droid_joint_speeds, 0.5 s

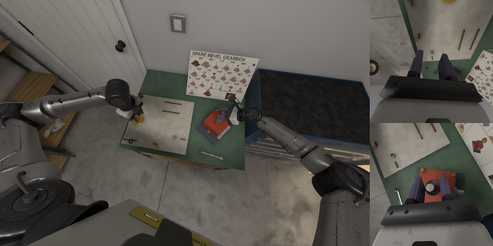R joints 70 32 -97 81 -62 33 -60, 573 -53 1006, 9 74 -67, 99 -11 1, 33. L joints 41 71 -52 132 73 -92 -37, 360 330 1098, 0 0 -100, 100 -4 0, 36. Torso joints 584. Base. Head 22 68. Camera 213 22 1628, 35 14 -93, 38 -92 0

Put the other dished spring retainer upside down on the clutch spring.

[0.00, 0.00, 0.00, 0.00, 0.00, 0.00, 0.00, 0.52, 0.00, 0.00, 0.00, 0.00, 0.00, 0.00, 0.00, 0.62, 0.000, 0.000, 0.000, 0.000, 0.00, 0.00]
